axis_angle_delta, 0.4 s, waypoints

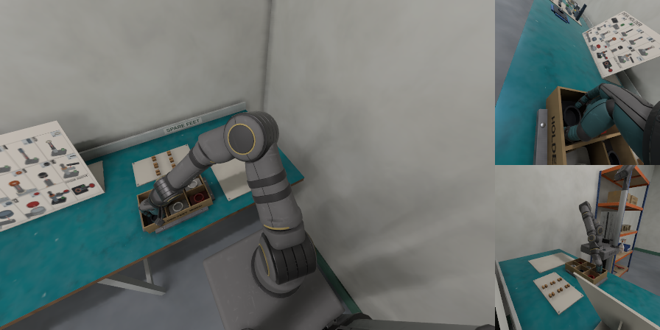R 402 291 831, -7 4 -100, 64 77 -1, 27, tips 13 12 105, 13 67 106, 6 37 59. Base. Camera 6 125 1484, 54 -28 -79, -46 -89 0

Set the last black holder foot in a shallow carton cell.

position: 0.6 -0.6 7.0; rotation: 0.67 -0.75 -0.01 6.1; gripper: 3.2; thumb: 0.0 -0.5 0.0; index: 0.0 0.5 0.0; middle: 0.0 0.0 0.3
base: 0.0 0.0 0.0
